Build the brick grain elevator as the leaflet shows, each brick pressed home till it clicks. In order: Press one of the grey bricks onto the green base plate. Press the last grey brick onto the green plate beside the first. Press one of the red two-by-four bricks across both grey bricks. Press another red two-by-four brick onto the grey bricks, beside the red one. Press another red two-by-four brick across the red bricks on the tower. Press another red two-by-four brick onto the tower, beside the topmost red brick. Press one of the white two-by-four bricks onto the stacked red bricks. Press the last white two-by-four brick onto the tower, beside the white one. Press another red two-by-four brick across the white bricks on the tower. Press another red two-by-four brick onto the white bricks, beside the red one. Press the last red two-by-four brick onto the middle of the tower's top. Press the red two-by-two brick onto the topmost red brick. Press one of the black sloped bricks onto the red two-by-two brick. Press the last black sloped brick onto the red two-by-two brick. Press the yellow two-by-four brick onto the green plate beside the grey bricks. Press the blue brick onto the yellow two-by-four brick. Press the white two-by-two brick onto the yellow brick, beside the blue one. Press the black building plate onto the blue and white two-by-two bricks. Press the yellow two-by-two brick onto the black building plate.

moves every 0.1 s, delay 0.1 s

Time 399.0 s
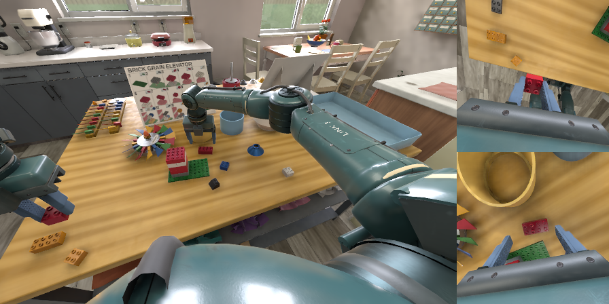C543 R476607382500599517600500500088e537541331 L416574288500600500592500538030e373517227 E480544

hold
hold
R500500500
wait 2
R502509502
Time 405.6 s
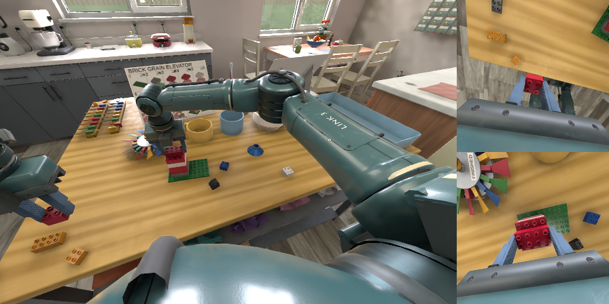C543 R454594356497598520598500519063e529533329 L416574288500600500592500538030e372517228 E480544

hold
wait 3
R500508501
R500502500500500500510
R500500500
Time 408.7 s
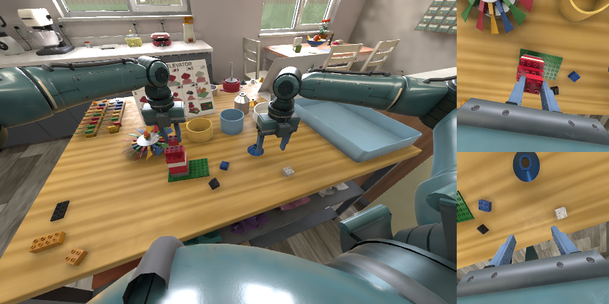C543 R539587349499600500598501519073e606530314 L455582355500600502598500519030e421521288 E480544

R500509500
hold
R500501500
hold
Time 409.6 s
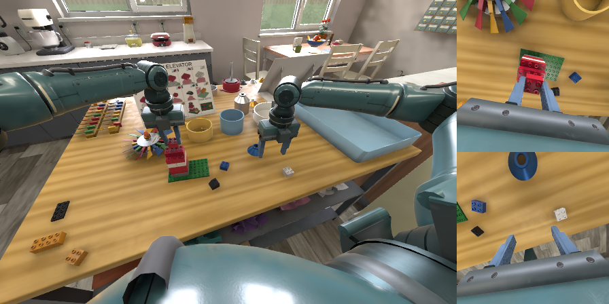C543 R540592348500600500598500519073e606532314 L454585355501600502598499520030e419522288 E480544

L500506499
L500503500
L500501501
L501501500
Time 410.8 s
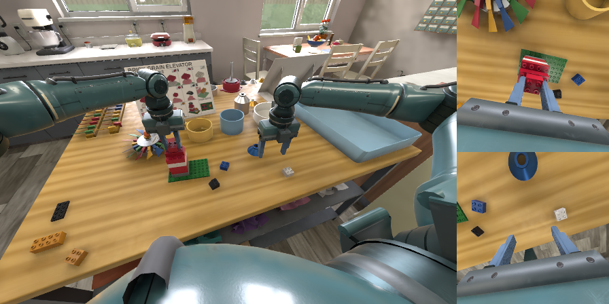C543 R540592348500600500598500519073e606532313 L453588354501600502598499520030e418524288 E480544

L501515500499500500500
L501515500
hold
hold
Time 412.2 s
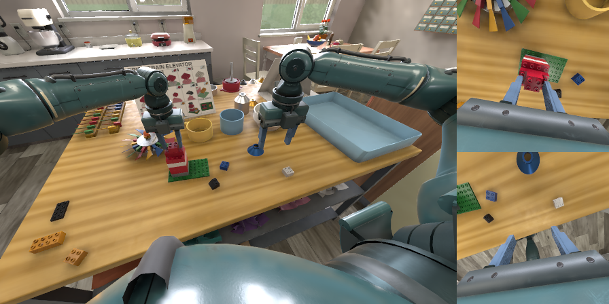C543 R537571340500600500598500519073e607527313 L453586354501600501598499521041e418523288 E480544

R494450486 L489459477e478474483
R494456486 L486459469e472474477
R494462487 L484462464e471476474
R496472488 L483463462499500500500e472477471
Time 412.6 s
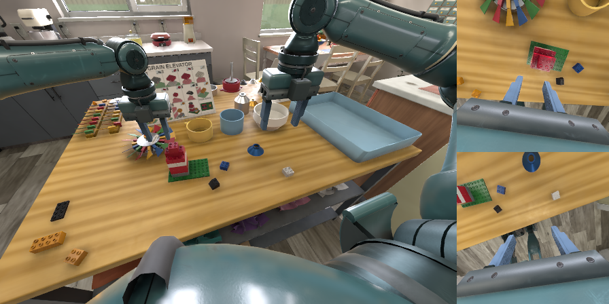C543 R535552334500600500598500519073e604519313 L448570343501600502598499520041e410513281 E480544

R497481490 L483463462
R497489493 L483463462499500501500
R498495495 L483464462
R499498497 L483469462
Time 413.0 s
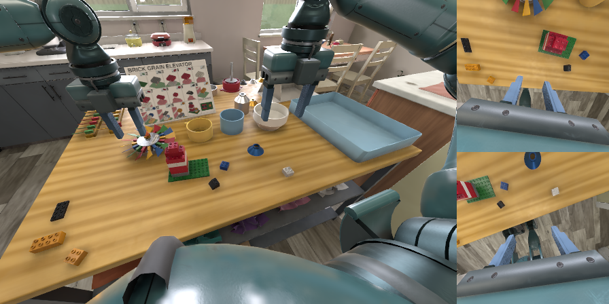C543 R534544330500600500598500519073e602515313 L441554327500600502598499520041e399504268 E480544

L484475464
L487483471
L490490479
L494496486498500500500e494497489
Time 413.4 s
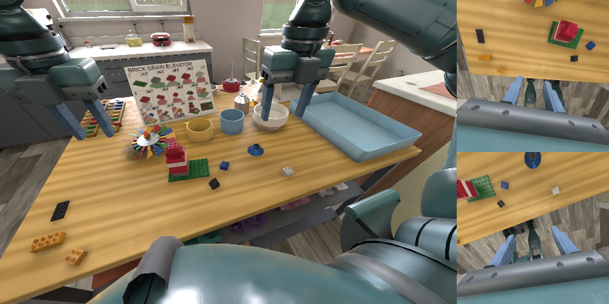C543 R533544330500600500598500519073e602514313 L436545315501600501598499520041e390501256 E480544

L496499491e497497492
L498500496
hold
L500500500
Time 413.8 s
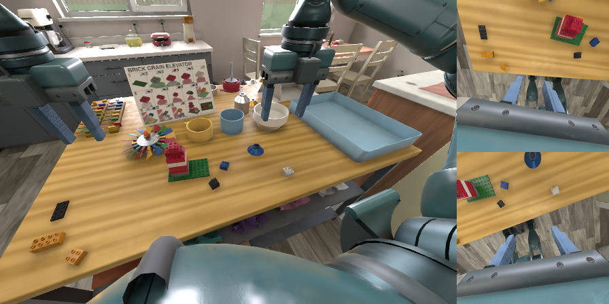C543 R533544330500600500598500519073e602514313 L434544310501600500598499520041e389500252 E480544

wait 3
B500501501
B500503505
B500507511
R499500500 B501511518
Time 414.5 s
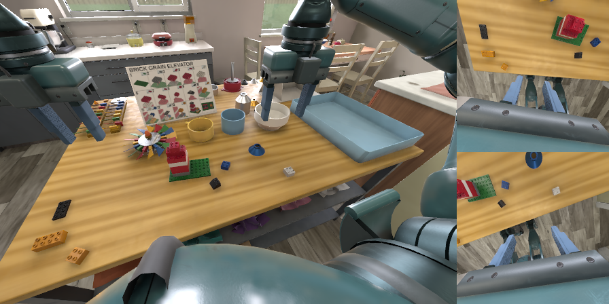C543 R533544330500600500598500519073e602514313 L434544310500600500598500520041e389500253 E480544

B501515525
B501518530
B501521535
B501524540
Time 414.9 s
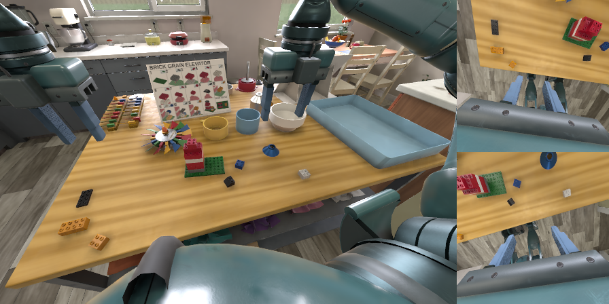C543 R533544330500600500598500519073e604514312 L434544310501600500598500520041e390500254 E480544

B501527546
B502530550
B502532554
B501534557
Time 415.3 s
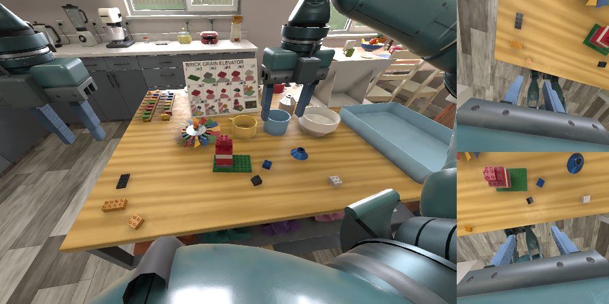C543 R533544330500600500598500519073e602514313 L434544310501600500598500520041e388500252 E480544

B501536561
B501538563
B502539565
B501540566
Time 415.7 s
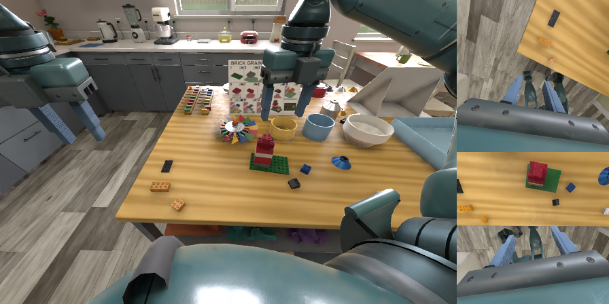C544 R533544330500600500598500519073e606514311 L434544310501600500598499520041e391500256 E480544

B501540568
B501540568
B502540567
L500500500 B502540566
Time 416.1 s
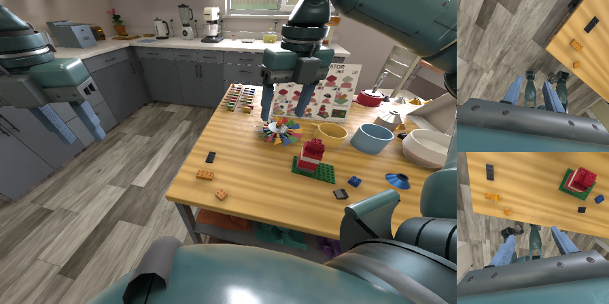C543 R533544330500600500598500519073e606514311 L434544310501600500598499520041e391500256 E480544

B501539564
B501537562
B501535559
B501534557
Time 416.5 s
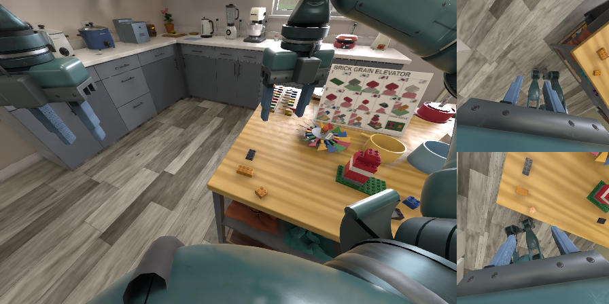C543 R533544330500600500598500519073e602514313 L434544310501600500598499520041e389500252 E480544

B501532553
B502529549
B502526544
R501500500500500500500 B501523539
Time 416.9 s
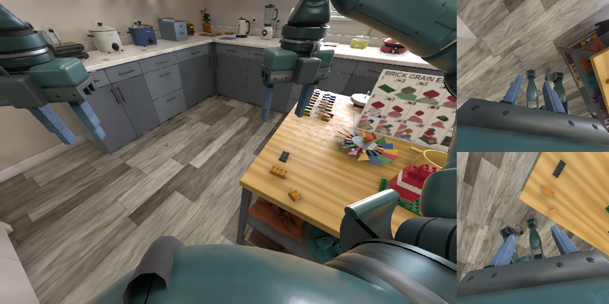C543 R533544330500600500598500519073e602514313 L434544310501600500598499520041e389500253 E480544

R500500500 B501520533
B501516527
B501513522
B501509516
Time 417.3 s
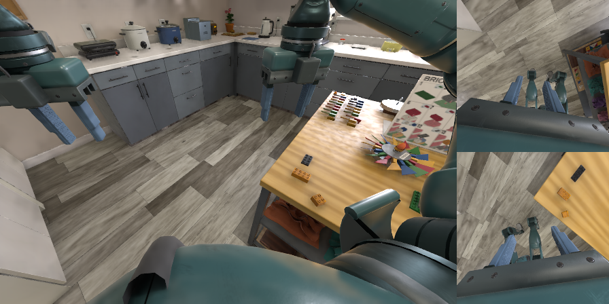C543 R533544330500600500598500519073e603514313 L434544310501600500598499520041e390500254 E480544

B501506510
hold
B504502499
B511504496
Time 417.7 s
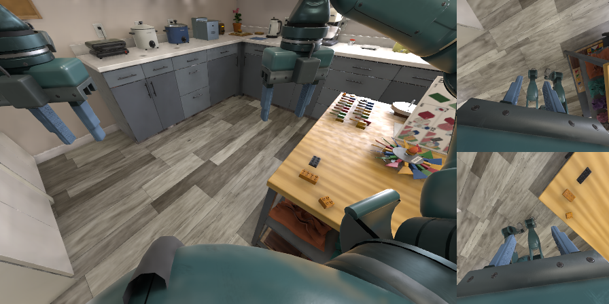C543 R533544330500600500598500519073e602514313 L434544310501600500598499520041e389500252 E480544

B519508494
B527512492
B535515489
B541517487
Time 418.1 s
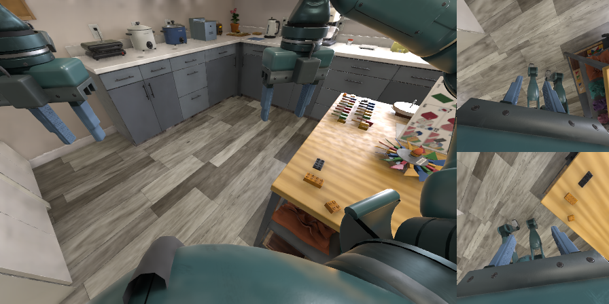C543 R533544330500600500598500519073e603514313 L434544310500600500598500520041e390500251 E480544

B547519485
B552521483
B557523482
B561525481
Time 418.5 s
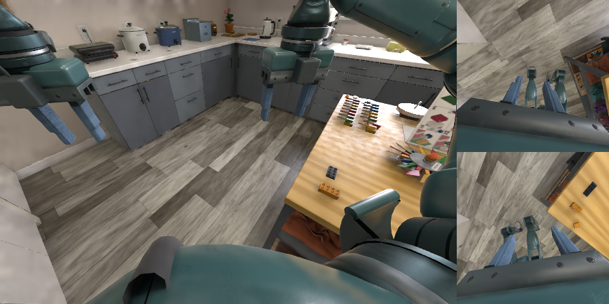C543 R533544330500600500598500519073e603514312 L434544310501600500598500520041e390500249 E480544

B564526480
B566527479
B567527479
B568527478
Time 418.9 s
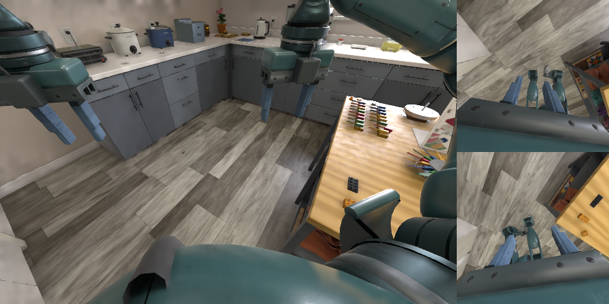C543 R533544330500600500598500519073e604514311 L434544310501600500598499520041e391500249 E480544

B568527478
B566527479
B563526480
B560524481
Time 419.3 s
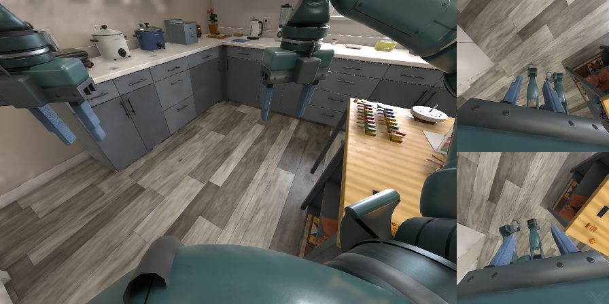C544 R533544330500600500598500519073e604514311 L434544310501600500598499520041e391500249 E480544

B556522482
B551521484
B546519485
B540516487
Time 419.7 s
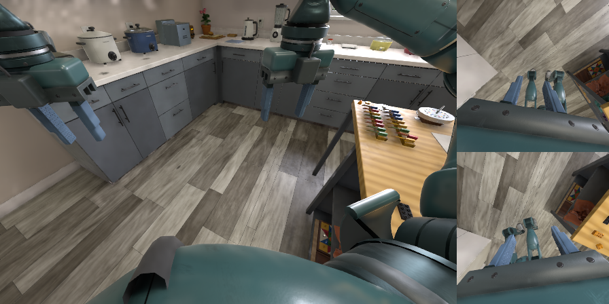C544 R533544330500600500598500519073e603514312 L434544310501600500598499520041e390500250 E480544

B533513490
B525511492
B518508494
B510505497
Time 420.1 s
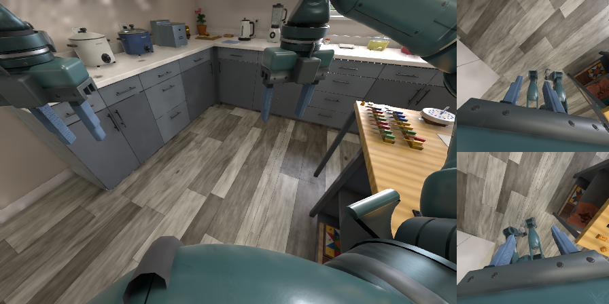C544 R533544330500600500598500519073e602514313 L434544310501600500598499520041e389500251 E480544

B504501499
B503499499
B505498498
B509497497
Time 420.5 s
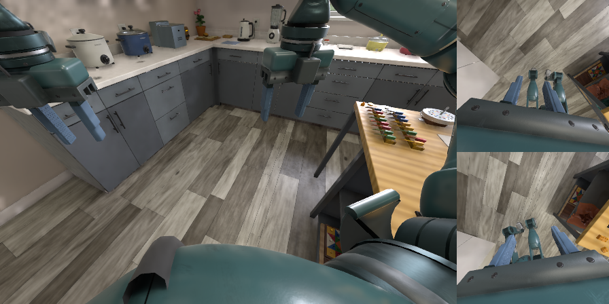C543 R533544330500600500598500519073e602514314 L434544310501600500598499520041e388500253 E480544

B513496496
B517495495
B520495494
B523494492
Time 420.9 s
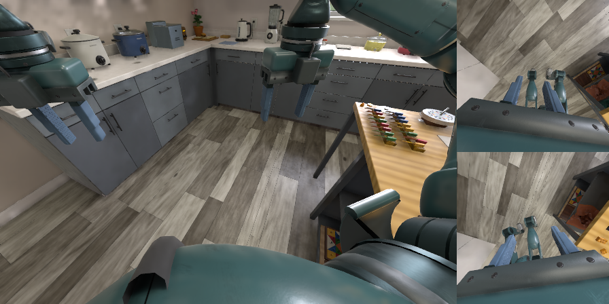C543 R533544330500600500598500519073e602514313 L434544310501600500598499520041e388500251 E480544

B526492491
B529491491
B532490490
B535489488
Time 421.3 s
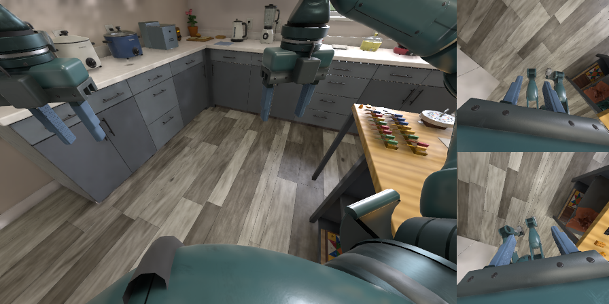C543 R533544330500600500598500519073e601514312 L434544310501600500598500520041e388500250 E480544

B538488487
B541487487
B544486486
B547485485
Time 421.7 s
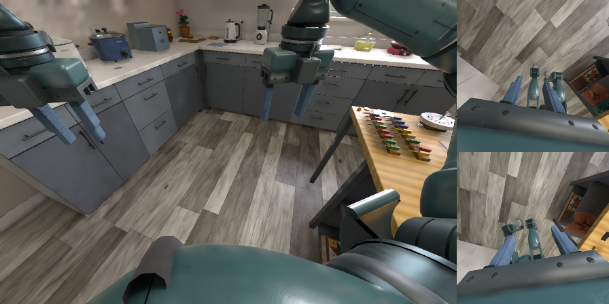C543 R533544330500600500598500519073e601514312 L434544310501600500598499520041e388500249 E480544

B550484484
B552483483
B554483482
B556482481
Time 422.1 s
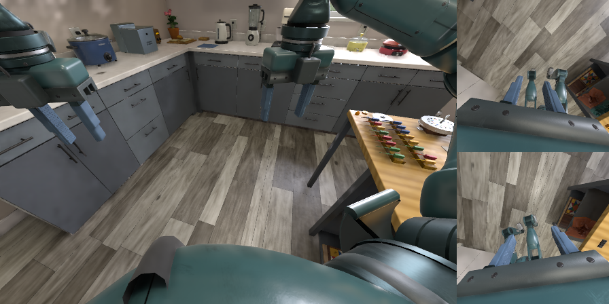C543 R533544330500600500598500519073e601514311 L434544310501600500598499520041e389500249 E480544

B559481481
B561480480
B563480479
B564479479
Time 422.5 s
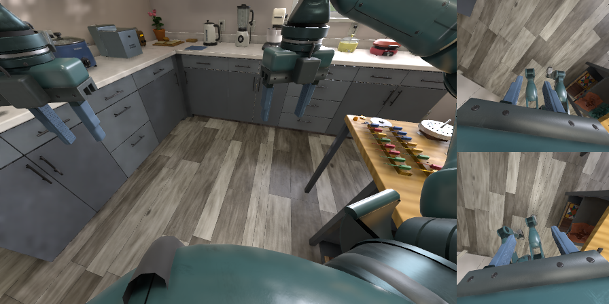C543 R533544330500600500598500519073e601514311 L434544310501600500598499520041e389500248 E480544

B566479478
B568478478
B570478477
B571477477
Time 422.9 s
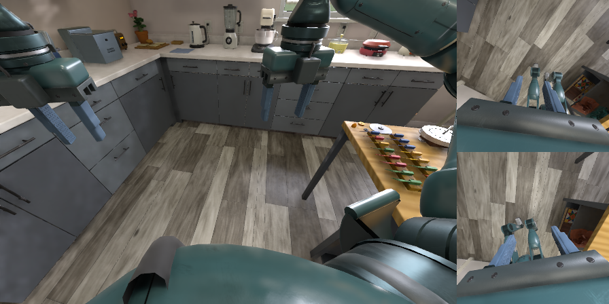C543 R533544330500600500598500519073e601514310 L434544310501600500598499520041e389500248 E480544

B571477476
B572476476
B573476476
B574476476
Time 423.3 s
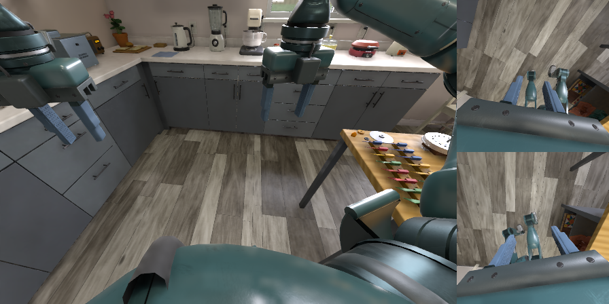C543 R533544330500600500598500519073e601514310 L434544310501600500598499520041e389500247 E480544

B575476476
B575475476
B575475475
B575475475
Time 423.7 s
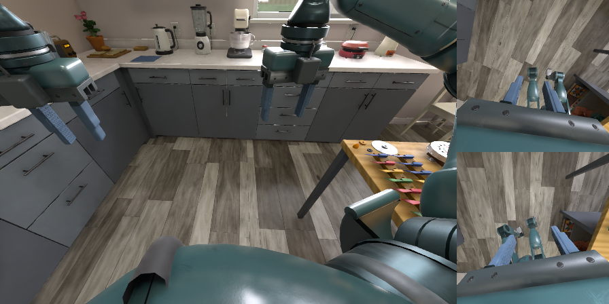C543 R533544330500600500598500519073e601514310 L434544310501600500598499520041e389500247 E480544

B575476475
B574476476
B574476476
B574476476
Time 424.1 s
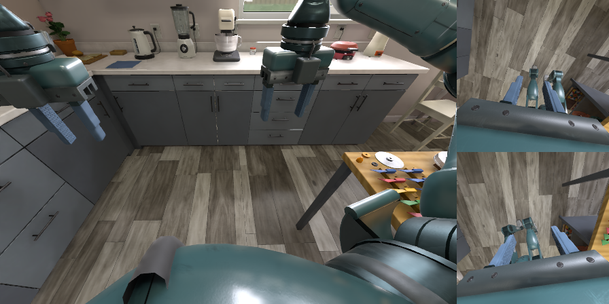C543 R533544330500600500598500519073e601514310 L434544310501600500598499520041e389500247 E480544

B573476476
B572477476
B571477476
B570477477
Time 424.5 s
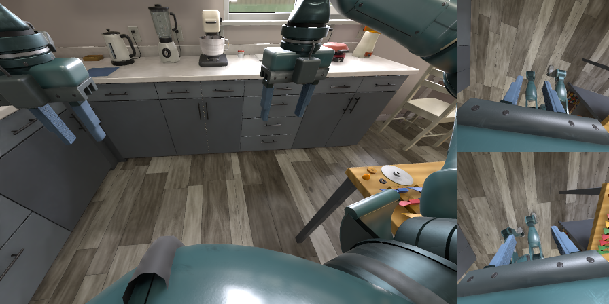C543 R533544330500600500598500519073e602514313 L434544310501600500598499520041e389500252 E480544

B569477478
B567478478
B566479478
B564480479
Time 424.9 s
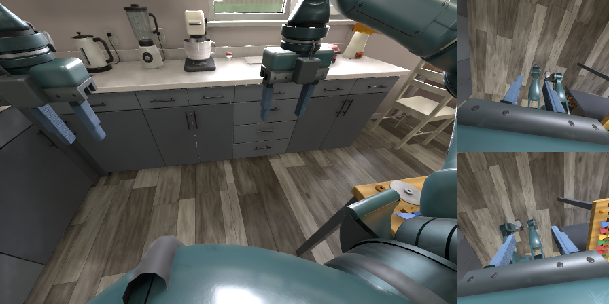C543 R533544330500600500598500519073e601514311 L434544310501600500598499520041e389500248 E480544

B562480480
B560481480
B558481481
B556482482
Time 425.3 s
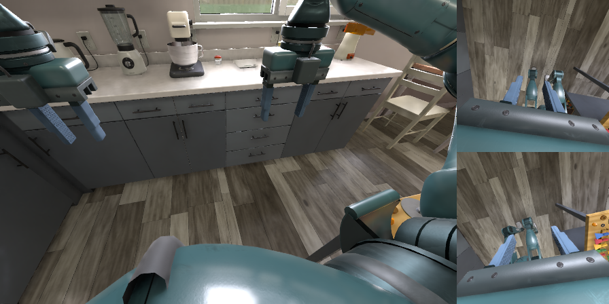C543 R533544330500600500598500519073e602514313 L434544310501600500598499520041e389500252 E480544

B554483483
B551484483
B549485484
B546485485
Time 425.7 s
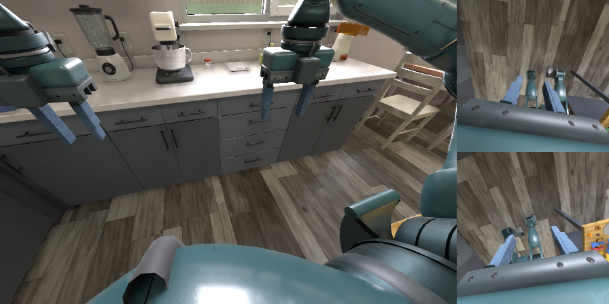C544 R533544330500600500598500519073e601514311 L434544310501600500598499520041e389500249 E480544

B543486486
B540487487
B537489488
B534490488
